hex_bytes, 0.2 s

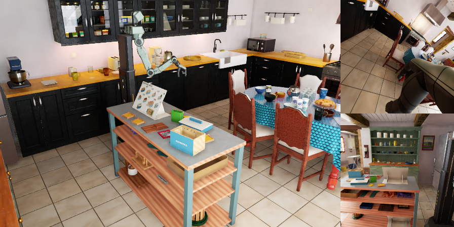R 153 873 3402, 0 100 0, 94 0 34, 53, tips 20 7 149, 20 105 150, 8 53 90, -14 48 80. Base. Camera 1007, 0 39 92, 100 1 0

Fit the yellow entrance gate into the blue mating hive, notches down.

8008008008008008008AA8008008008008008008008008008008008008A67FE79B
